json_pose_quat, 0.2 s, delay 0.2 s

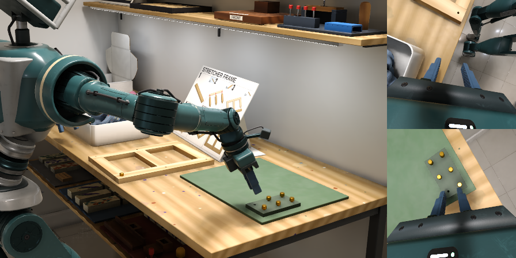R 411 -516 880, 37 -20 -91, -48 -88 0, 27. L 322 293 889, 0 -42 -91, -100 -1 0, 50. Base. Camera -669 -1429 1445, 66 70 -28, 73 -68 1
{"right": {"position": [0.411, -0.516, 0.880], "rotation": [0.055, 0.946, -0.242, 0.208], "gripper": 0.027}, "left": {"position": [0.322, 0.293, 0.889], "rotation": [0.151, 0.693, -0.688, 0.153], "gripper": 0.050}, "base": [0.000, 0.000, 0.000]}

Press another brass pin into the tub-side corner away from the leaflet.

{"right": {"position": [0.419, -0.549, 0.861], "rotation": [0.071, 0.928, -0.306, 0.202]}}
